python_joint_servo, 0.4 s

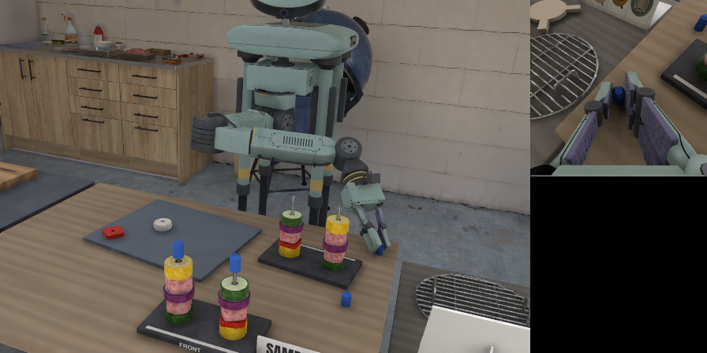R joints 17 96 -91 121 -139 70 80, 693 404 28, 67 47 -58, 58 -82 0, 16. Torso joints 585. Base. Camera 1672 428 526, -89 -28 -35, -31 95 5
arm.servo_j([0.293, 1.673, -1.581, 2.104, -2.425, 1.229, 1.394])
arm.gripper.move(0.016)
torso.move(0.585)
base.move(0.000, 0.000, 0.000)

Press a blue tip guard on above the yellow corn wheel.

arm.servo_j([0.296, 1.692, -1.559, 2.102, -2.394, 1.231, 1.384])
arm.gripper.move(0.001)
